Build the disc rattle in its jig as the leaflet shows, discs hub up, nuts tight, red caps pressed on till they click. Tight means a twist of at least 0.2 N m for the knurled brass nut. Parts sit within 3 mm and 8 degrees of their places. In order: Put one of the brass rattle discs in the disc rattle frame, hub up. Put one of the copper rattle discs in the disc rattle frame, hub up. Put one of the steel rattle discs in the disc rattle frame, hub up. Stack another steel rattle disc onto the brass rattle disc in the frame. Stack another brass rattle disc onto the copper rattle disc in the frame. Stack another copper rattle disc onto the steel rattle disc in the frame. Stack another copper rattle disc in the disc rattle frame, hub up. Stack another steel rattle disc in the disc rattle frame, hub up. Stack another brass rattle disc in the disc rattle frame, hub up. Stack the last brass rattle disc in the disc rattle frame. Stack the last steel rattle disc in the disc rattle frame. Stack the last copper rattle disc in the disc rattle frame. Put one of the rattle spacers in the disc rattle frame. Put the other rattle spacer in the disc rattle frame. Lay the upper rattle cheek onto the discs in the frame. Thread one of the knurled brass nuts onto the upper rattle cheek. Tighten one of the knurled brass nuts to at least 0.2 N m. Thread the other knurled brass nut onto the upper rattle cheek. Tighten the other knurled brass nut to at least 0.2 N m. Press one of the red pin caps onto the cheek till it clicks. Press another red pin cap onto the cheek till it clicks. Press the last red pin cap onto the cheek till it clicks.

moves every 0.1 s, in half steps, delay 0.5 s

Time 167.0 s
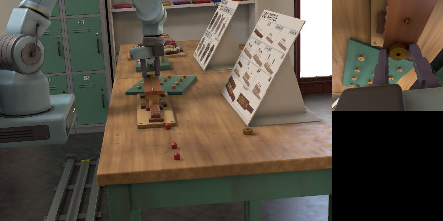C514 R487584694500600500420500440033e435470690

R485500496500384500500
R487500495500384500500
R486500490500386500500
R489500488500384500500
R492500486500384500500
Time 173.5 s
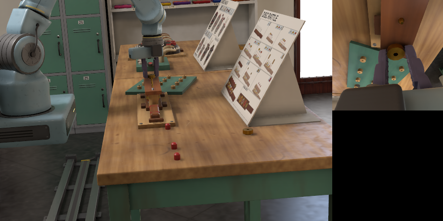C514 R487584693500600500406500465032e434471692

R508466494500494500500
R517468473500482500500
R529480445500468500500
R543494415500448500500
R552502394500432500500
R555508385500432500500
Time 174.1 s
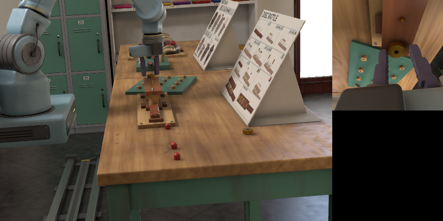C514 R487581692500600500407500464032e432469691

R555510385500436500500
R555512385500438500500
R555514385500438500503
R555512385500438500500
R554512386499440498500
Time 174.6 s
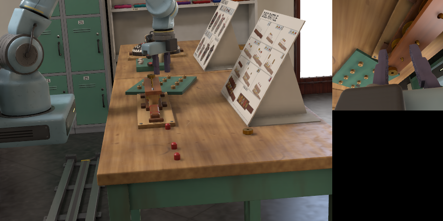C514 R498579672500600500430500428032e440468679

R555512385499440498500
R557512383500438500500
R555512385500438500500
R555512387499440498500
R555512385499438498500
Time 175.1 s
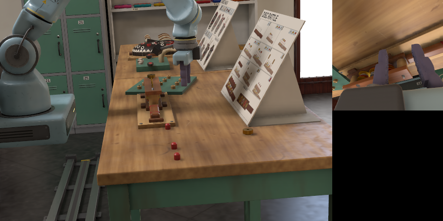C514 R514582638500600500487500401035e456476653

R555514387500436500500
R552516394500436500500
R547518408499444498500
R530524439499464498500
R516526471500484500500
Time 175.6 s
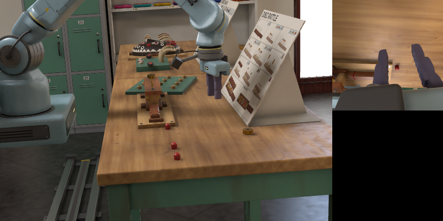C514 R529585607500600500544500410035e466488629

R509518491500494500500
hold
hold
hold
hold
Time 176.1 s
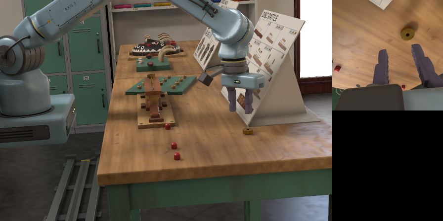C514 R539591586500600500576500435035e472504614

hold
R507520493
R514538485502502499500
R514546485
R510536490500502500494
R507524495
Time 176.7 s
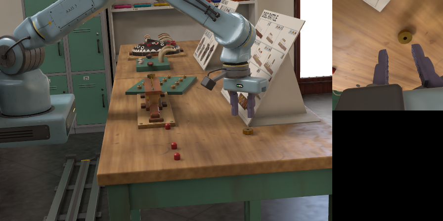C514 R540592586500600500576500435035e472504614

R505514497
R502504496
hold
R500500500
R501500502500500500471
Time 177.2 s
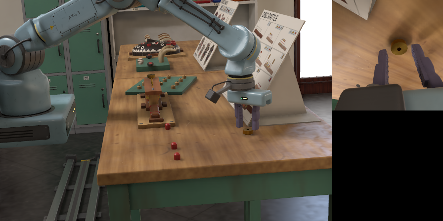C514 R542601583500600500575500434033e475513611

hold
R500500500
hold
hold
hold
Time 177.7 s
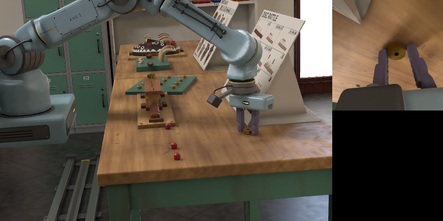C514 R543602583500600500575500434029e476514611

hold
hold
R500476500500490500500
R497450502500476500500
R487424509499452498500
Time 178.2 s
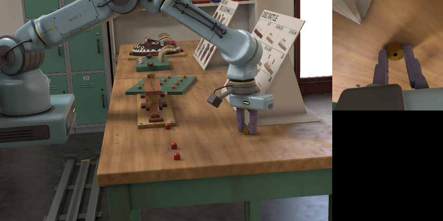C514 R543602583500600500575500434023e476514611

R475410520500430500500
R457414536500418500500e449414512
R438434551500414500500e440408516
R422462563501418502500
R411480571501420502500
R406492579501422502500
